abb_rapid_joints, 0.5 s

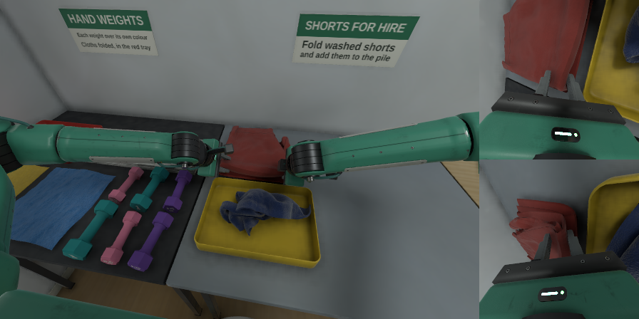R joints 105 28 -120 115 -128 60 10, 608 -75 862, 58 10 -81, -81 -1 -58, 34. L joints 91 49 -104 118 -129 47 -10, 608 131 863, 55 -36 -75, -81 -1 -59, 34. Torso joints 547. Base. Head 9 43. Camera 138 13 1343, 72 11 -69, 15 -99 0
T_ROB_R: MoveAbsJ [105.3,28.3,-119.8,115.1,-127.6,59.6,10.3], vmax, fine, tool0;
T_ROB_R: g_MoveTo 33.7;
T_ROB_L: MoveAbsJ [90.6,48.8,-104.5,118.3,-129.2,47.3,-10.2], vmax, fine, tool0;
T_ROB_L: g_MoveTo 34.0;
Set_torso [547.2];
Set_base [0.0,0.0,0.0];
Set_head [8.6,43.1];

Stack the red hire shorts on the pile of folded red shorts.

T_ROB_R: MoveAbsJ [110.9,32.1,-119.0,122.9,-123.8,62.2,10.6], vmax, fine, tool0;
T_ROB_R: g_MoveTo 38.7;
T_ROB_L: MoveAbsJ [95.7,53.6,-104.2,125.5,-124.7,50.5,-10.4], vmax, fine, tool0;
T_ROB_L: g_MoveTo 39.0;
Set_base [0.0,-0.1,0.0];
